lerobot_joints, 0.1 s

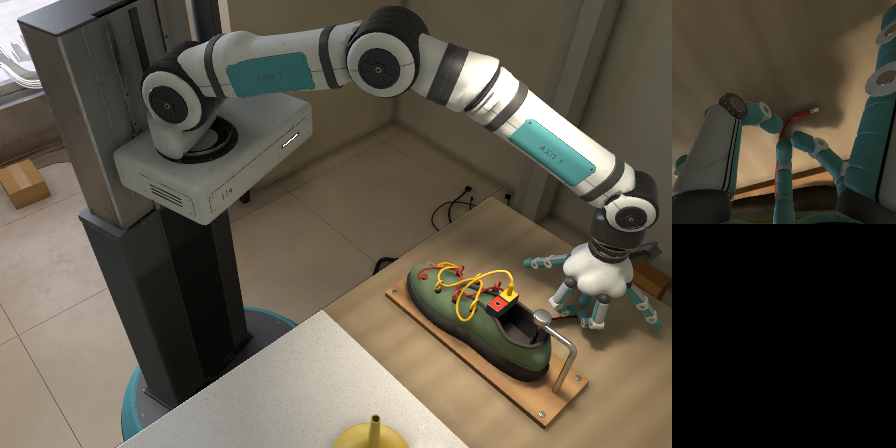R joints -14 64 56 0 60 109, 746 172 19, 0 0 -100, -9 -100 0, 16, tips 0 -16 133, 113 -37 129, 9 13 133, -9 13 133, -112 -37 129. Torso joints 736. Base. Camera 730 -590 825, -39 61 -69, 84 54 0
{"j1.pos": -14.0, "j2.pos": 64.3, "j3.pos": 55.6, "j4.pos": 0.1, "j5.pos": 60.1, "j6.pos": 108.8, "grip.pos": 10, "thumb_x.pos": 0.0, "thumb_y.pos": -16.1, "thumb_z.pos": 132.9, "index_x.pos": 112.9, "index_y.pos": -36.9, "index_z.pos": 128.6, "middle_x.pos": 8.9, "middle_y.pos": 12.8, "middle_z.pos": 132.5, "ring_x.pos": -9.3, "ring_y.pos": 13.3, "ring_z.pos": 133.1, "little_x.pos": -112.5, "little_y.pos": -37.0, "little_z.pos": 129.4, "t1.pos": 735.5, "forward.pos": 0.0, "left.pos": 0.0, "turn_left.pos": 0.0}

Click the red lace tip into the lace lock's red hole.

{"j1.pos": -13.7, "j2.pos": 64.3, "j3.pos": 56.4, "j4.pos": 0.3, "j5.pos": 58.8, "j6.pos": 100.5, "grip.pos": 10, "thumb_x.pos": 0.0, "thumb_y.pos": -16.1, "thumb_z.pos": 133.0, "index_x.pos": 113.0, "index_y.pos": -36.2, "index_z.pos": 128.8, "middle_x.pos": 8.9, "middle_y.pos": 13.0, "middle_z.pos": 132.5, "ring_x.pos": -9.3, "ring_y.pos": 13.4, "ring_z.pos": 133.0, "little_x.pos": -112.4, "little_y.pos": -37.1, "little_z.pos": 129.5, "t1.pos": 735.5, "forward.pos": 0.2, "left.pos": 0.0, "turn_left.pos": 0.0}
